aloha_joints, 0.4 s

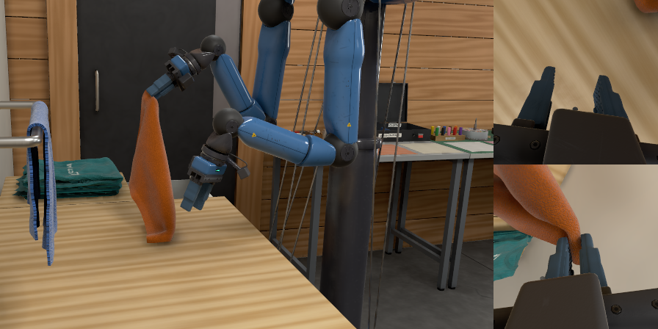R joints -22 0 146 -15 -94 -120, 487 -115 1195, 80 5 -60, 42 67 61, 13. L joints 0 -11 121 5 -89 -46, 440 199 954, 36 -8 -93, -69 -70 -20, 45. Torso joints 787. Base. Camera 765 1516 1384, -32 -92 -23, -95 32 4
[0.006, -0.185, 2.106, 0.085, -1.555, -0.799, 0.48, -0.378, -0.004, 2.545, -0.255, -1.634, -2.097, 0.14, 0.787, 0.000, 0.000, 0.000]

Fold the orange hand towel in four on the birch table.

[-0.097, -0.089, 2.023, 0.019, -1.667, -0.815, 0.48, -0.154, -0.083, 2.557, -0.077, -1.616, -2.131, 0.07, 0.787, 0.000, 0.000, 0.000]
